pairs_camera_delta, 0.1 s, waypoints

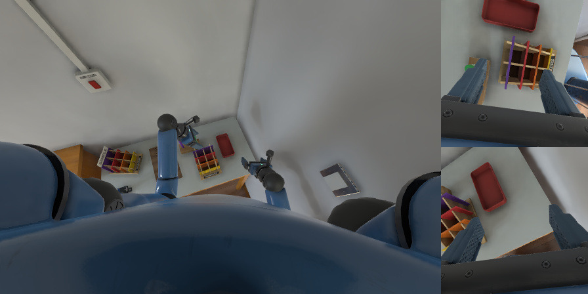R 168 71 767, -14 -28 95, 99 4 16, 94. L -122 -35 781, 40 26 88, 35 84 -41, 76. Base. Camera 924, 0 -44 -90

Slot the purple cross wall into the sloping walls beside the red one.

R: position x=+0 y=+0 z=+1 rotation rx=+0.0 ry=+0.2 rz=+0.6 | L: position x=-6 y=-4 z=-14 rotation rx=+0.4 ry=+0.0 rz=+0.2 grip=+18 | base forward=+0 left=+0 turn_left=+0.0
